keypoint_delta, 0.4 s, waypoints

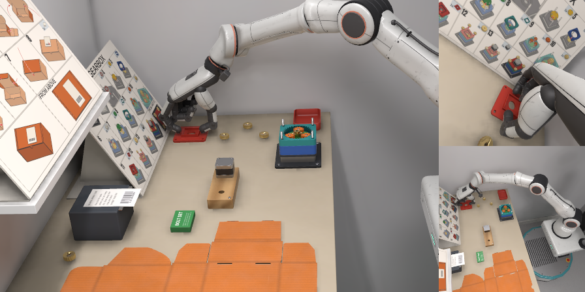R -156 864 1843, -2 100 0, -99 -2 11, 29, tips 23 31 157, 23 102 158, 9 62 106, -14 57 94, -31 56 84. Base. Camera 1677, -4 44 90, 100 9 0

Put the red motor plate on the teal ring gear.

R500505499494499502503499501t500501499i500499499m500500500r500500500l501500500
